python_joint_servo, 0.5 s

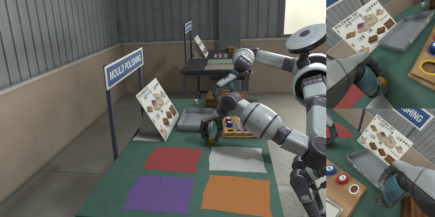R joints 136 19 -87 119 66 -83 79, 606 170 126, 0 0 -100, 92 40 0, 48, tips 21 24 153, 30 92 154, 6 92 154. L joints 16 65 40 118 76 -80 2, 570 565 39, 0 -1 -100, -98 17 0, 28, tips 21 -32 153, 30 -79 154, 6 -81 154. Torso joints 291. Base. Camera 111 2077 733, 41 -85 -31, -91 -42 -6
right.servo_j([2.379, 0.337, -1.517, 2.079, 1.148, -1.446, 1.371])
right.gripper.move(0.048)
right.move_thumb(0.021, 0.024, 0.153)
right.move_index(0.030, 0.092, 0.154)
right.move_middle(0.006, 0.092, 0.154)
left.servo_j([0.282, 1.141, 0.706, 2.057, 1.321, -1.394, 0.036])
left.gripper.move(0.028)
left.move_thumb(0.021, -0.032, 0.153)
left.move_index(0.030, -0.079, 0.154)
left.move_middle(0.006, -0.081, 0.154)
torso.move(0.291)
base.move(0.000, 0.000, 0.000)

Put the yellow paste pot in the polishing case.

right.move_index(0.030, 0.091, 0.154)
left.servo_j([0.300, 1.170, 0.726, 2.054, 1.351, -1.423, 0.050])
left.gripper.move(0.012)
left.move_thumb(0.022, -0.041, 0.151)
left.move_index(0.030, -0.073, 0.153)
left.move_middle(0.006, -0.078, 0.154)
